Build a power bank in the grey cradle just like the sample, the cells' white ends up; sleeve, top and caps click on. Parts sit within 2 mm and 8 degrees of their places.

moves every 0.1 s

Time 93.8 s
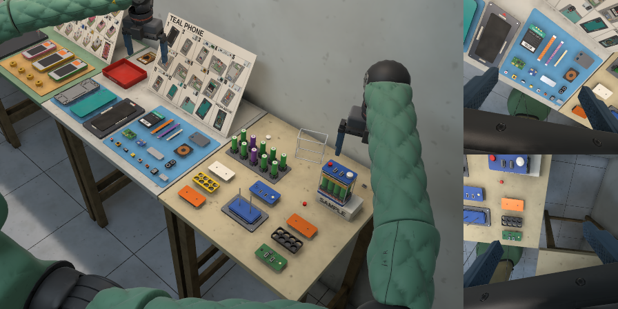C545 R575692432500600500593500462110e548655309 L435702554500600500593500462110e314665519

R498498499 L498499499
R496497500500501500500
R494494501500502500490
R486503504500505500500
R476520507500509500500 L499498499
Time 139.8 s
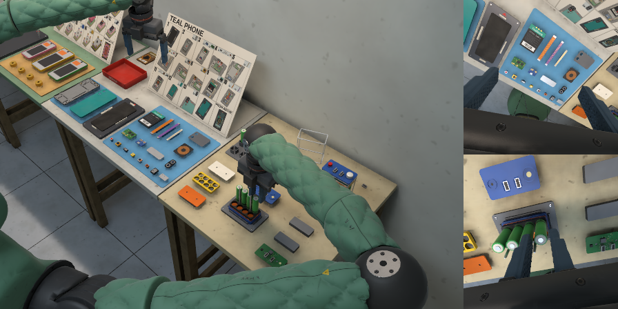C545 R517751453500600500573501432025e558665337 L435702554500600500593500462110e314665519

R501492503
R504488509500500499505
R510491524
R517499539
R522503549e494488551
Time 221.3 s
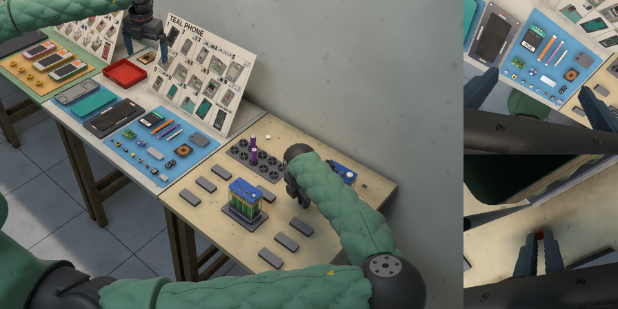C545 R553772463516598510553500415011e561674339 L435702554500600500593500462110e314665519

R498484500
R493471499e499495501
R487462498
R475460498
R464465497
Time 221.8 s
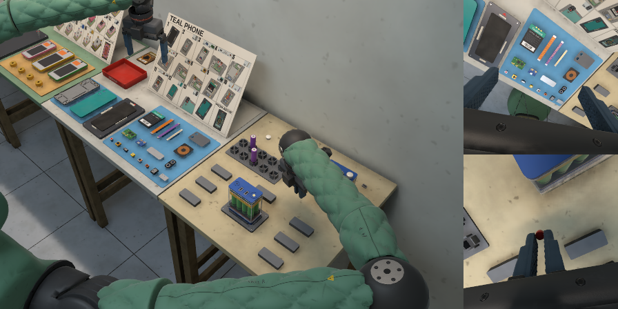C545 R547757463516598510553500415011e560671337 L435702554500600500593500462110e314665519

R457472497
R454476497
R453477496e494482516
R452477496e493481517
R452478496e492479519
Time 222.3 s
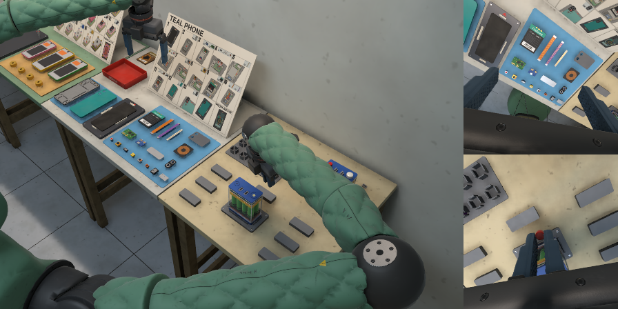C545 R523744462517598510553500415011e557661341 L435702554500600500593500462110e314665519

R452478497
R454483497
R461491497
R475501498
R489508499
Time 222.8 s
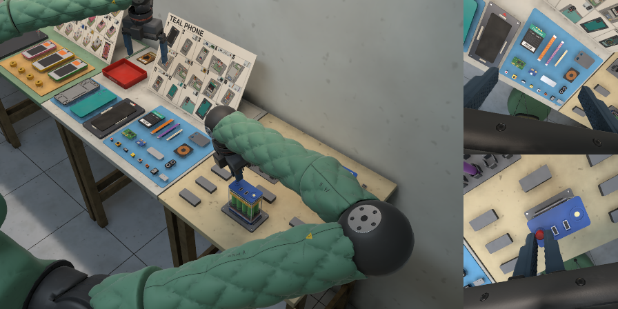C545 R503738461517598510553499415011e552650349 L435702554500600500593500462110e314665519

R497508499
hold
hold
hold
R498502499
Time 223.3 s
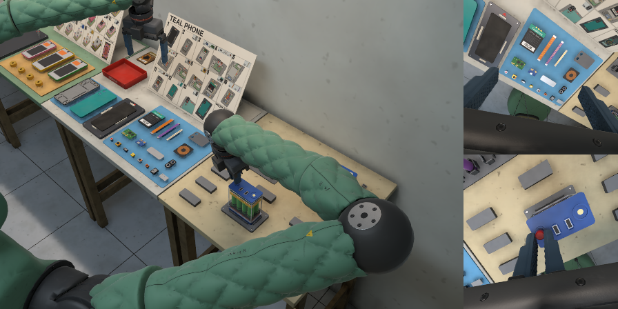C545 R502741461516598510553500415011e552650350 L435702554500600500593500462110e314665519

R499506499e502506508
R499507499
R499506499
R498505499
R498505499
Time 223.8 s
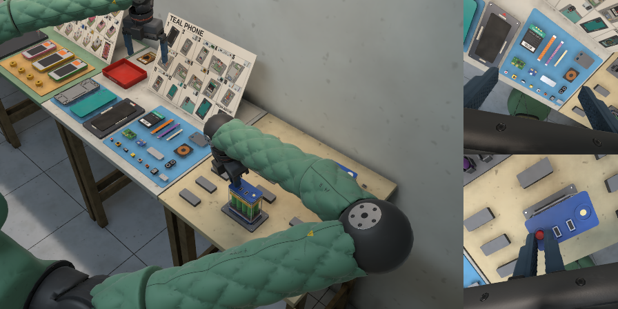C545 R502744461517598510553500415011e553652351 L435702554500600500593500462110e314665519

hold
hold
R499501499
R499498499
R499497499
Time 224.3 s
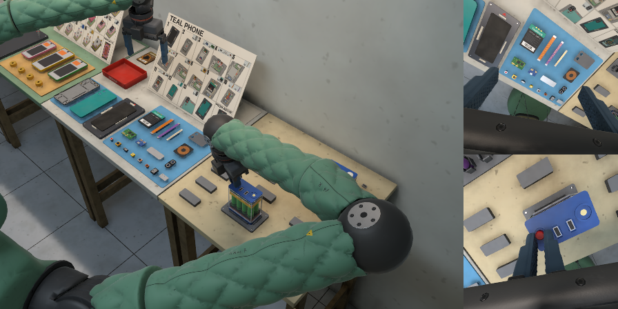C545 R502744461517598510553500415011e553652351 L435702554500600500593500462110e314666519

R499495499
hold
hold
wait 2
R498498500
R498499500500500500510
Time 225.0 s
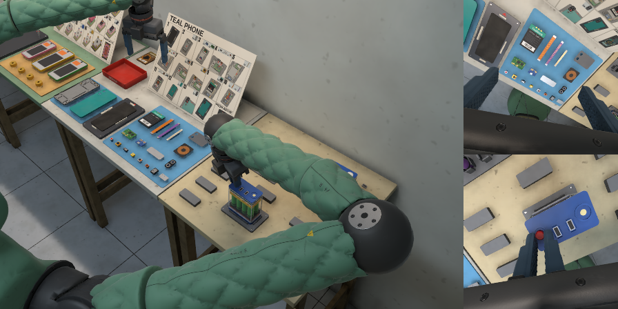C545 R502744461516598510553500415011e553652351 L435702554500600500593500462110e314665519

R498498499500500500509
R499498499
hold
hold
hold
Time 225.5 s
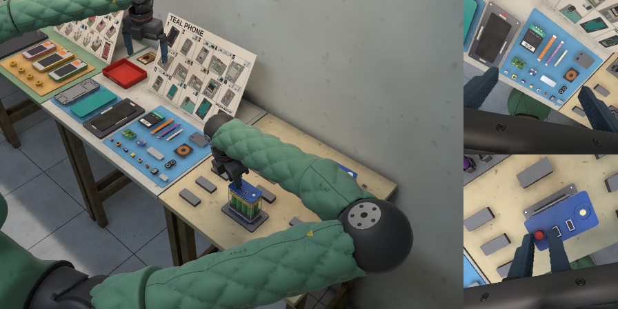C545 R502744461516598510553500415020e553652351 L435702554500600500593500462110e314665519

R499491499
R502484500
R514479504499498500500
R528480509498495501500
R540486513498493501500e507513497
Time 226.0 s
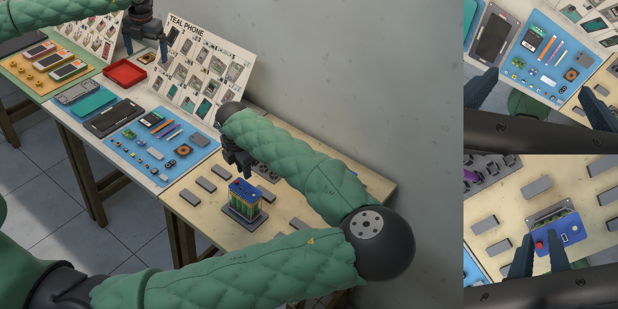C545 R511736464515599509557499418020e553652347 L435702554500600500593500462110e314665519

R547492516498492501500
R549496516497492501500
R548495516497491501500
R547494516498491501500
R549494516498491501500e503508512
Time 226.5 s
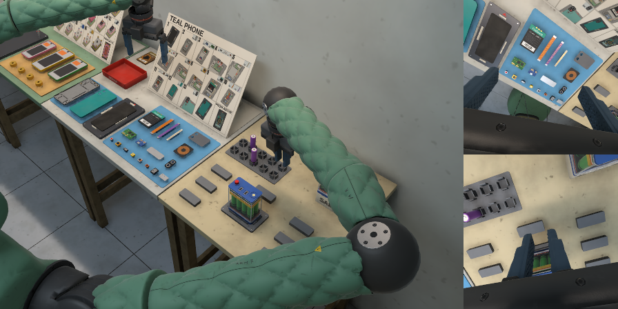C545 R538734473510599506570497428020e556658346 L435702554500600500593500462110e314665519

R549495516498492501500e503508516
R549496516498492501500
R549494516498491501500
R549494516498491502500
R548495516498492502500
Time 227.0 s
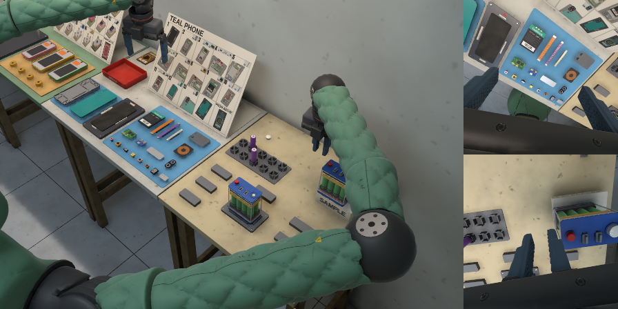C545 R565733481505600503580498441020e557661352 L435702554500600500593500462110e314665519

R548497516499492501500
R548502516499491501500
R546510516499492501500
R541521514499493501500
R536531512499493501500e501521537
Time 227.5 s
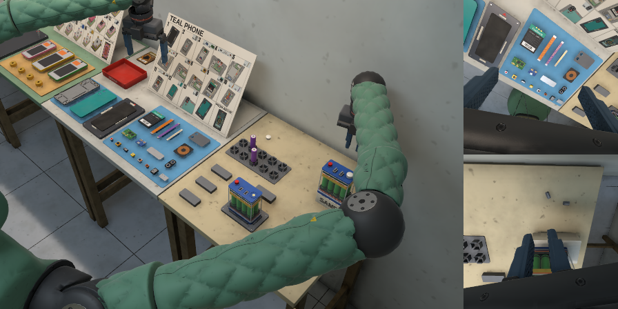C545 R591739489501600501588500453020e557664365 L435702554500600500593500462110e314665519

R526540509499495500500
R517546506500497500500e498515532
R509547503e497511529
R504542501500499499500e497511527
R500533499e496507524
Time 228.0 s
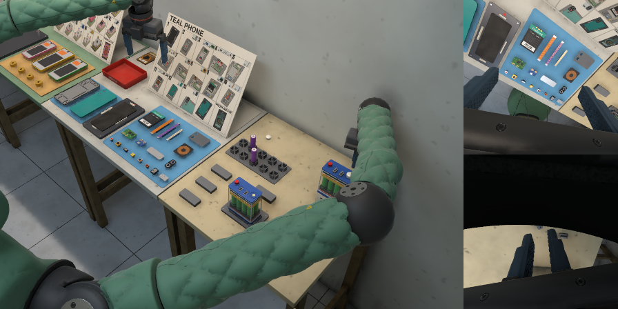C545 R598764492500600500591500458020e557670376 L435702554500600500593500462110e313665519

R499518500e496505519
R498507500e498506515
Re499507512
hold
hold
R499500500500498500500
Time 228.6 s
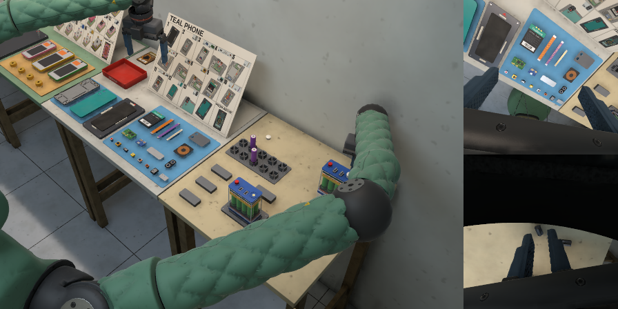C545 R598768492500600500591500458020e556670378 L435702554500600500593500462110e313665519

R498503501500495500500
R498506501500495500500
R498508500500496500500
R499505500
hold
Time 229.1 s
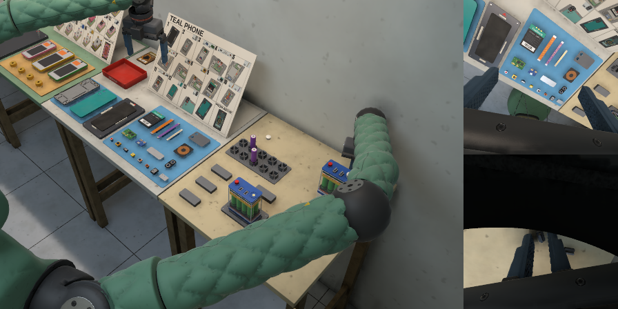C545 R598772493500600500593500464020e557672379 L435702554500600500593500462110e313665519

hold
R498498499500500500480
hold
R499498499
hold
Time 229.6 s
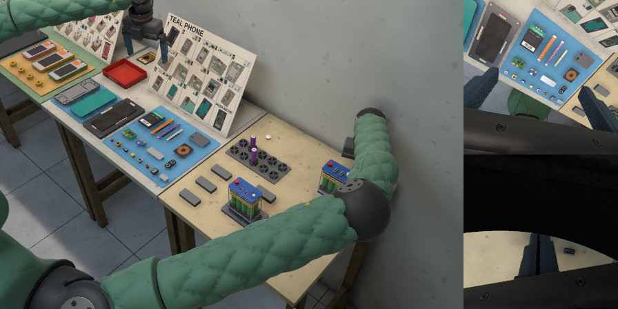C545 R598772493500600500593500464002e557672379 L435702554500600500593500462110e313665519

hold
hold
R499490499
R499480499
R498464499
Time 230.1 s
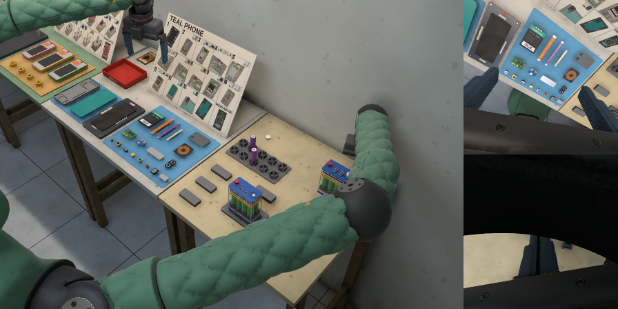C545 R598767493500600500593500464002e556671378 L435702554500600500593500462110e313665519

R496451498
R492444496
R487444493500501500500
R479447490500503500500
R471454487500504500500
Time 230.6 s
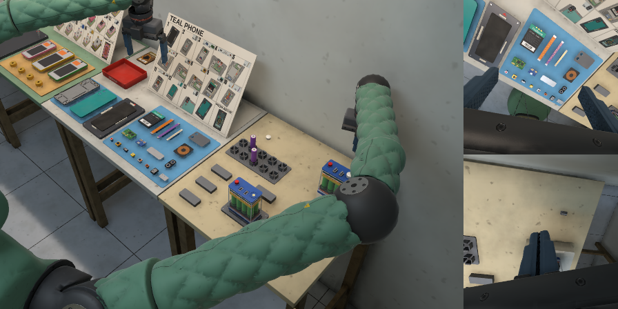C545 R591739490500600501592500462002e554660370 L435702554500600500593500462110e313665519

R463463483499505500500
R455472478499506500500
R450484476500506500500
R447493475500506501500
R448502475499507501500
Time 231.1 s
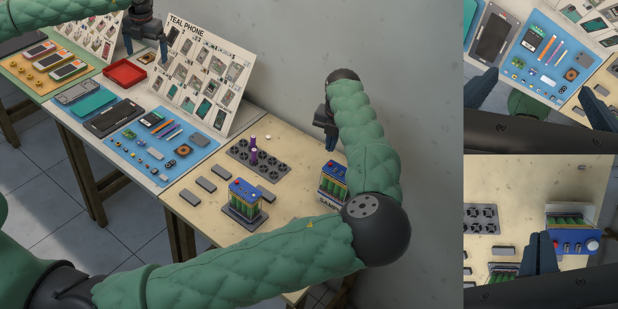C545 R566730478501600501588500452002e553653354 L435702554500600500593500462110e314665519

R446506475499507501500
R447507476500506501500
R448508476500506501500
R448508475500507501500
R446508475499507500500
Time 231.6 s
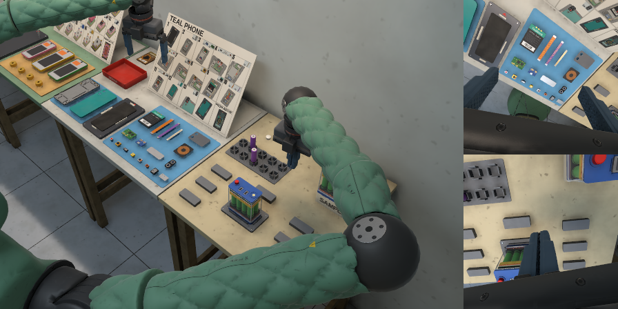C545 R539734466501600501581500441002e553651343 L435702554500600500593500462110e314665519

R446508475499507500500
R447508476500506501500
R449508476500506501500
R455507478500506501500
R467507484500504501500
